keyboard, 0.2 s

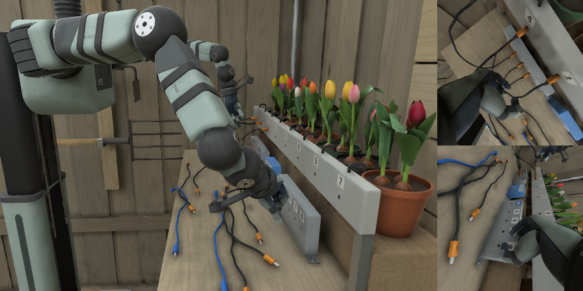R 132 309 579, 50 86 3, 17 -13 98, 11, tips 14 23 92, 14 56 92, 5 37 61, -9 34 55. L 85 215 1118, 34 65 -68, 13 -75 -65, 12, tips 14 -22 90, 14 -57 91, 6 -37 63, -8 -34 55. Base. Camera 1198, 0 26 97, 100 1 0

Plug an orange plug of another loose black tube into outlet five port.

R> a4 f2 w4 k1 e8 thumb 0 0 -1
